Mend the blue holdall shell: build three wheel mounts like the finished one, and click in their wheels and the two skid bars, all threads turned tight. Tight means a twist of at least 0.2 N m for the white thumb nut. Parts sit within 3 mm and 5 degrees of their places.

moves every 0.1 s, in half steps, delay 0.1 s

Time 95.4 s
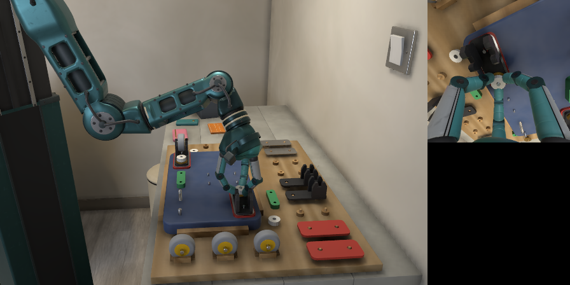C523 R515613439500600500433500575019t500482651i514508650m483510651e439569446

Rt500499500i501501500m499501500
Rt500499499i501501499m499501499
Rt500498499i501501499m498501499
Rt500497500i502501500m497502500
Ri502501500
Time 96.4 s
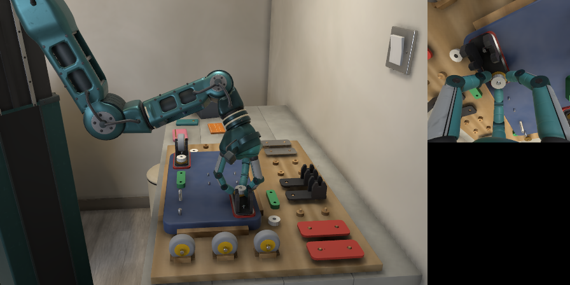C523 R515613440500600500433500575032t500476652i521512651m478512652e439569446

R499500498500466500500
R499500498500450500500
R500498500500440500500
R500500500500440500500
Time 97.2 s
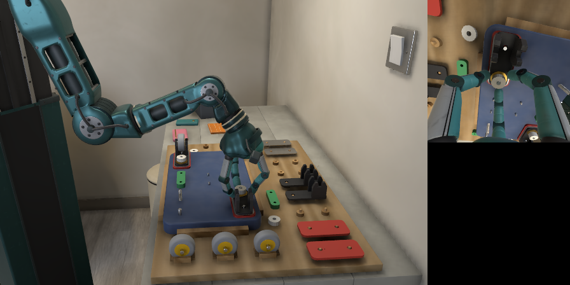C523 R515613439500600500403500525037t500473652i523514652m477513652e434571444

hold
Rt500503500i498499500m502499500
Rt500508500i493496500m507496500
Rt500504500i498499500m502499500
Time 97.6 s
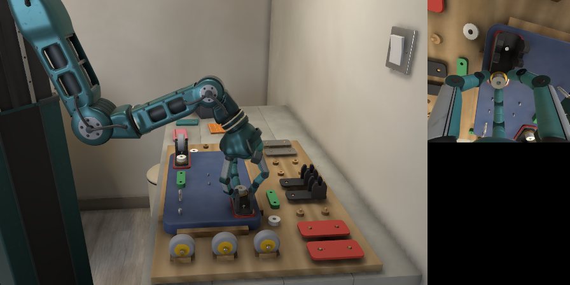C523 R515613439500600500403500523035t500475652i523513652m478513652e434571443

Rt500508497i490494496m511494496
Rt500502500i498499500m502499500
Ri498499501m500500501
Rt500507497i492495496m509495495
Rt500518490i478487486m523487485
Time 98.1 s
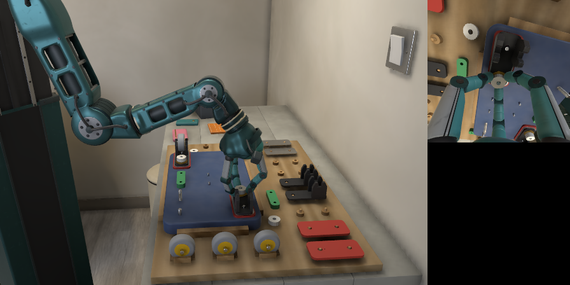C523 R515613439500600500403500523024t500480652i518510652m482510652e434571443

Rt500524486i472484479m529483479
Ri473485481
R500498500499504498500
R500498500499520498500i473484481m528484480
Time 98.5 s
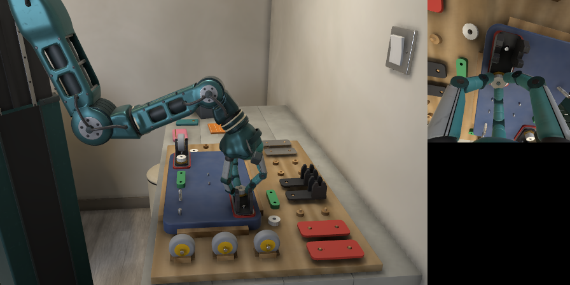C523 R515613439500600500403500523019t500482651i515509650m485509651e434571443

R500498500500540500500t500524486i472484480m529483479
R502498499501556502500t500525485i471483478m530482477
R502500499500564500500t500526484m531482476
R501498497498562501500m530482477
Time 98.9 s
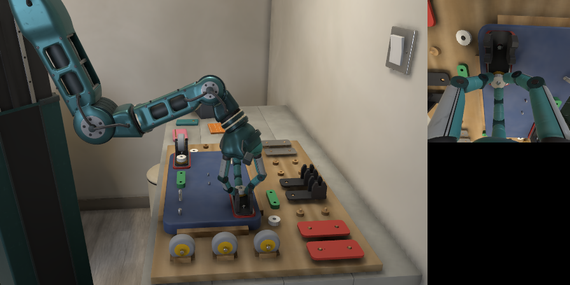C523 R515613440500600500411500546019t500481651i515508650m485509651e435571445

R501498497498554501500
R498500496498534501500t500525485i469482477
hold
R496498497500504500500
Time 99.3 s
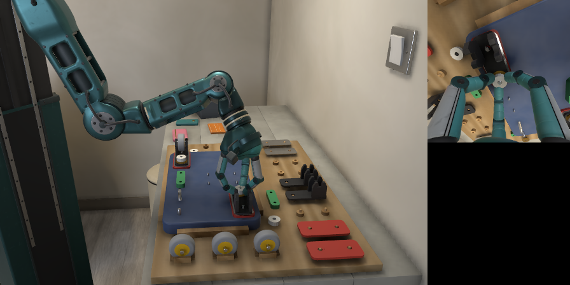C523 R516613440500600500432500574018t500483650i517510651m486508650e439570446

Ri468481476
hold
hold
hold
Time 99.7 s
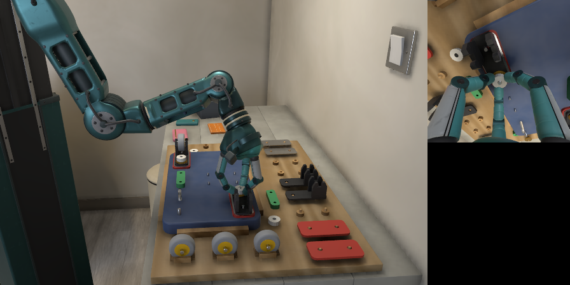C523 R516613440500600500434500575018t500483650i517510651m486508650e439569446

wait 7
Rt500523486i468481475m530484478
Rm530484478
Rm530484478
Rm530485478
Rm530485478
Rm530485478
Rm530485478
Rm530485478
Rm530485478
Rm530485478
Ri467481474m530485478
Rm530485478
Rt501523486i468481475m530485478
Rt501523486i468481475m530486478
Rt501523486m530486478
Rt501523486i467481474m530486478
Rt501523486m530486478
Rt501523486m530486478
Rt501523486m530486478
Rt501523486m530486478
Rt501523486m530486478
Rt501523486m531486478
Rt501523486m531486478
Rm530487478
Rm530487478
Rm530487478
Rt501523487m530487479
Rt501523487m530487479
Rt501523487m530487479
Rt501519490i472484480m525489484
Rt500507496i488493494m510496495
Rt500499500i500500501m500500501
Rt500499500i501500500m499500500
Rt500499500i501501500m499500500
Rt500498499i501501499m499500499
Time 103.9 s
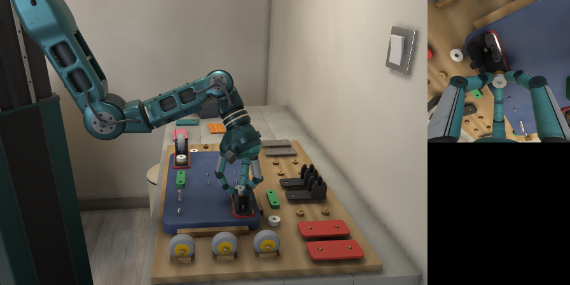C523 R515613440500600500434500575023t500481651i518511652m483510652e439569446

Rt500497499i503502499m498501499
hold
Ri501501500
hold
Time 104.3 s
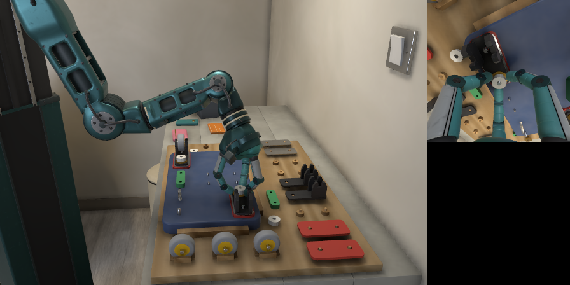C523 R515613439500600500434500575029t500478650i521512651m481511651e439569446

hold
R500498500
R500494500
R500482500
R502470499
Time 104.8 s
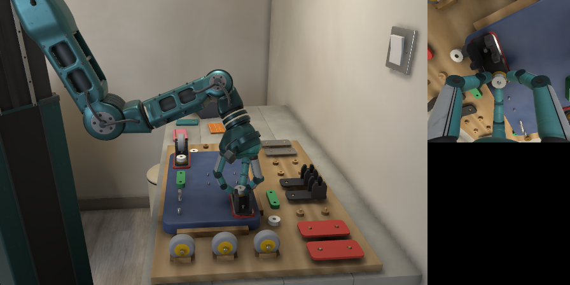C523 R515612439500600500434500575029t500478650i521512651m481511651e439569446

R510450490500504500500t500499501i500500501m499501501
R526436477500512500500t500497501i501501501m497502501
R553440451501522502500t500497502i502501501m497502501
R575456428501532502500t500497501m497502501
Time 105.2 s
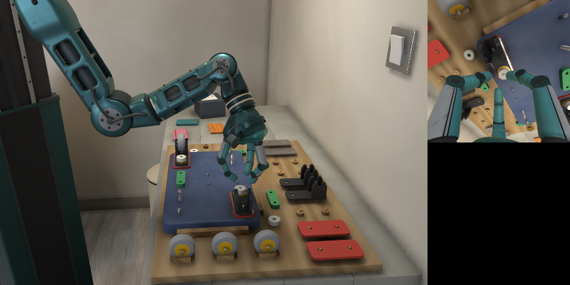C523 R519601436501600500438501578032t500476651i521512652m479512651e444568446

R590480410500540500500t500498501
R594500408500542500500
R583522421498538501500
R567538439497530499500
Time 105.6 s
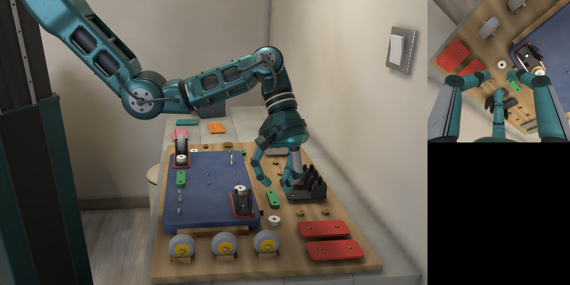C523 R537598418499600501462499592036t500474652i522513652m477513652e464555440

R550544455498524496500
R533540469498516496500
R520530482499508498500
R508516493499504498500
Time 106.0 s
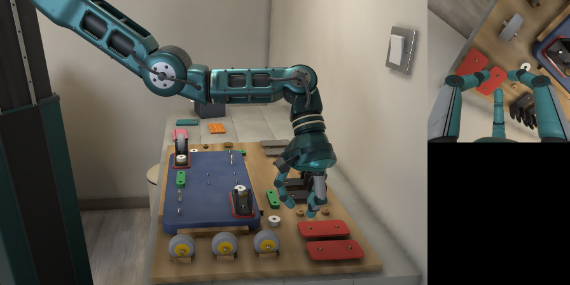C523 R547606410499600500476500597036t500474652i522513652m477513652e477541435

hold
hold
R500500500
hold
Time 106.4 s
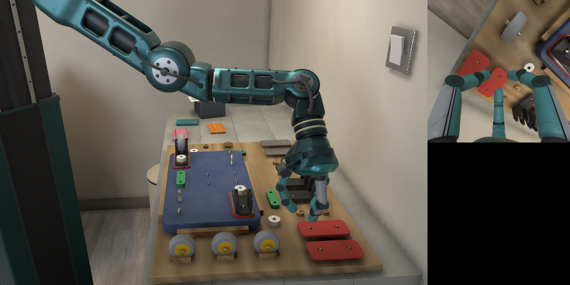C523 R547608409500600500478500597036t500474652i522513652m477513652e479539435

hold
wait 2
R499500498 B500500501
R498500496 B500500503
R498500496 B500500505
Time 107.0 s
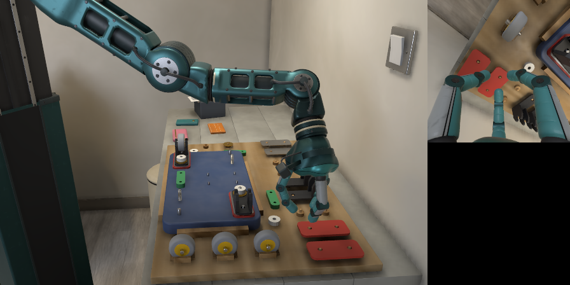C523 R547608409500600500477500597036t500474652i522513652m477513652e479539435

R499500494500502500500 B501500507
R498500492 B501500509
R498500488500502500500 B500500511
R494500485500502500500 B500500513
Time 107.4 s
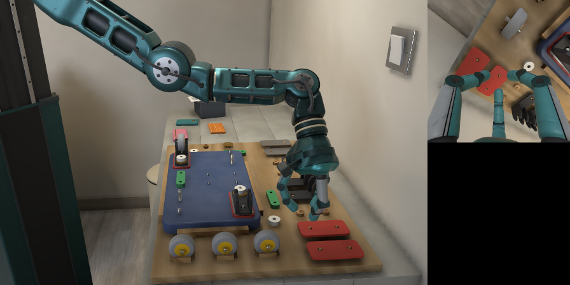C523 R548608411500600500476500597036t500474652i522513652m477513652e479539435

R494498481500504500500 B500500513
R491500475500506500500 B500500515
R491500471500506500500 B500500516
R490500469500506500500 B500500517
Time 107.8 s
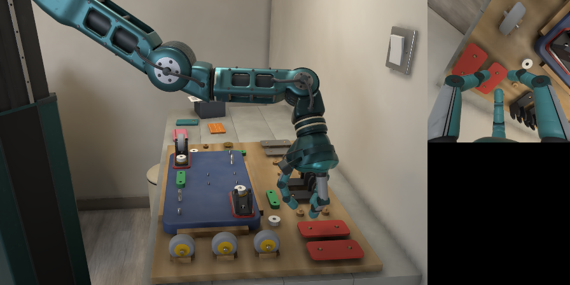C523 R548608413500600500476500597036t500474652i522513652m477513652e479539437

R491500466500506500500 B500500519
R490500465500506500500 B500500520
R488500461500506500500 B501500521
R486500457500508500500 B501500522
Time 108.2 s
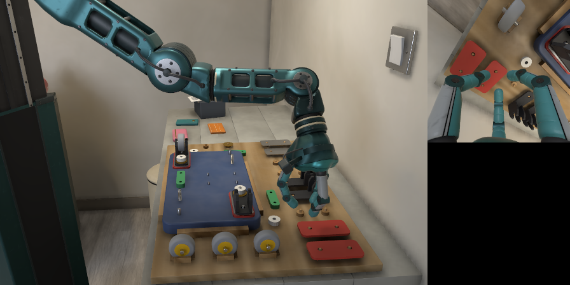C523 R549608414500600500474500597036t500474652i522513652m477513652e479540438

R488500457500508500500 B500500524
R487500455500508500500 B500500524
R486500453500508500500 B500500524
R484500449500510500500 B500500524
